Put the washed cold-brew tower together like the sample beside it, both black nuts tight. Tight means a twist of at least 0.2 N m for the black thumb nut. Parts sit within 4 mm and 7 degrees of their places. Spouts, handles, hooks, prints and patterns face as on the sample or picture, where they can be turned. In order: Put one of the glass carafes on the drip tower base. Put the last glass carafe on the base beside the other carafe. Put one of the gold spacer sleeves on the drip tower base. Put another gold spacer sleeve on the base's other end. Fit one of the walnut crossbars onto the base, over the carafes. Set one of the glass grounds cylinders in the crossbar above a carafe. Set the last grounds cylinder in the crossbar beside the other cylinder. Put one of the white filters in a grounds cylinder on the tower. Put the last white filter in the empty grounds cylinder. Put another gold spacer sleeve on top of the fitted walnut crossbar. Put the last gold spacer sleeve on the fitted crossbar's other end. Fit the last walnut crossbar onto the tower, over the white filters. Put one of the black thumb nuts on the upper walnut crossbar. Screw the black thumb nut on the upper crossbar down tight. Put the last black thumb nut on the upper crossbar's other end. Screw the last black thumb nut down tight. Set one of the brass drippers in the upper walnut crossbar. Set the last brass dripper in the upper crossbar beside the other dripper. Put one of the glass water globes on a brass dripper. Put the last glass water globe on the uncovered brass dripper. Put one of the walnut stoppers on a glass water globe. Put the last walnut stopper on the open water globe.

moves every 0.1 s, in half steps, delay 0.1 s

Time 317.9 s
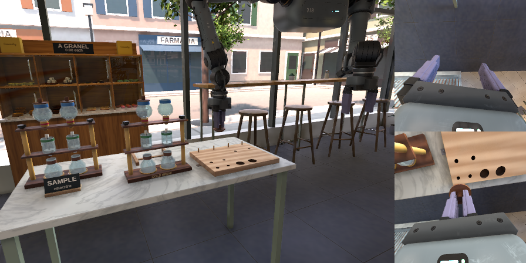C515 R520562503500600500590500543016e500424521 L649543466500600500598500521094e691497546

R421432474
R420430476
R419430481
R419430489
R420430497
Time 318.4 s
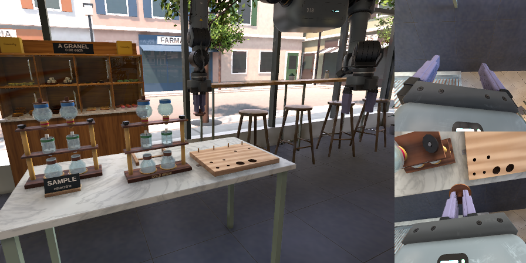C515 R498543497500600500590500543016e503401515 L649543466500600500598500521094e691497546

R420430504
R419430510
R419432521
R421436530
R428446537
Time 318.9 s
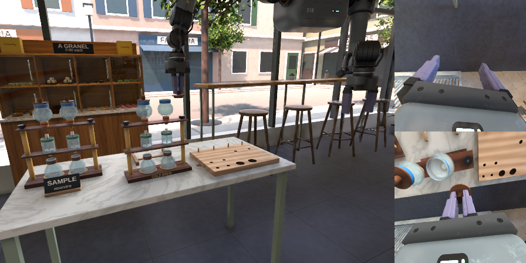C515 R474522501500600500590500543016e508384515 L649543466500600500598500521094e691497546

R433462539
R449500530
R467536521
R485548511
R495542504
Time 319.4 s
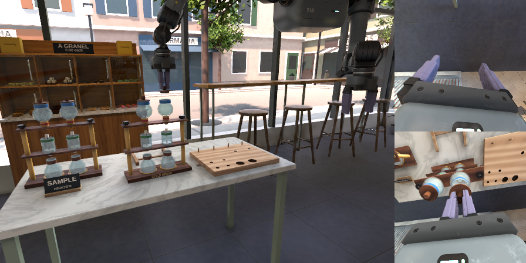C515 R462523508500600500590500543016e505390517 L649543466500600500598500521094e691497546

R500524500
hold
hold
R500500500
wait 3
R500502500
R502506501
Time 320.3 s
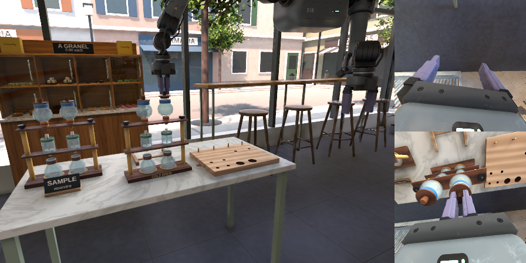C515 R462527508500600500590500543016e504392517 L649543466500600500598500521094e691497546

R502514501
R500520500
R500514500
hold
hold
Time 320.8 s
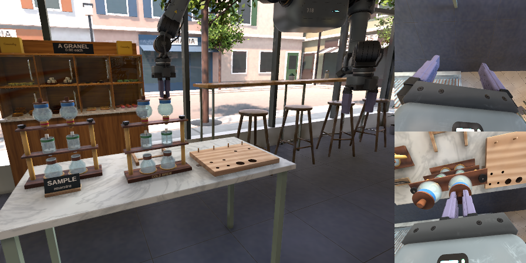C515 R462530509500600500590500543016e503395518 L649543466500600500598500521094e691497546

R500500500500500500514
hold
hold
hold
hold
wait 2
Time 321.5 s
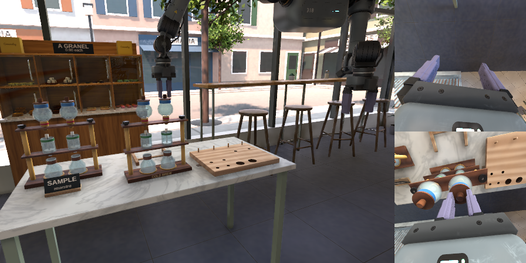C515 R462530509500600500590500543030e503395518 L649543466500600500598500521094e691497546

hold
R500478500500500500540
R502454499500500500540
R504448501500500500540
R517456507499500498536
R546462515
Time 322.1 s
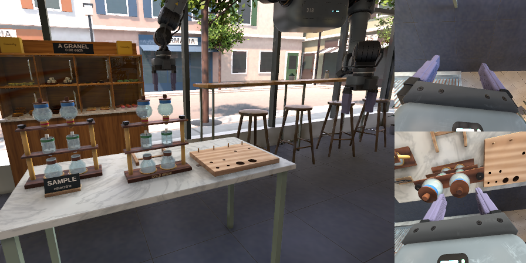C515 R463521509500600500590500543070e506388517 L649543466500600500598500521094e691497546

R577466525
R593470530e533440492
R597472531
R597474531
R595478530
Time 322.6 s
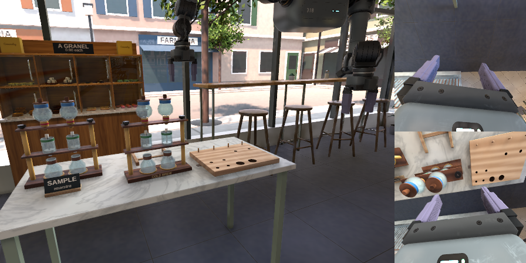C515 R488512517500600500590500543094e515370517 L649543466500600500598500521094e691497546

R582492527
R563506521
R537522512
R514532504
R502522501
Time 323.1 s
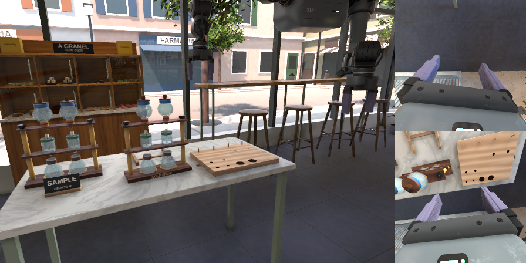C515 R502514521500600500590500543094e515370517 L649543466500600500598500521094e691497546

hold
R500500500
hold
hold
hold
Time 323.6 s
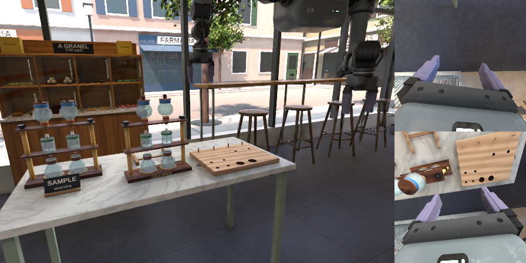C515 R502515521500600500590500543094e514371517 L649543466500600500598500521094e691497546

hold
hold
hold
hold
hold
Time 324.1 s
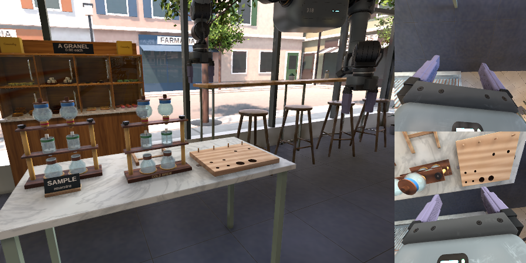C515 R502515521500600500590500543094e514371517 L649543466500600500598500521094e691497546

done
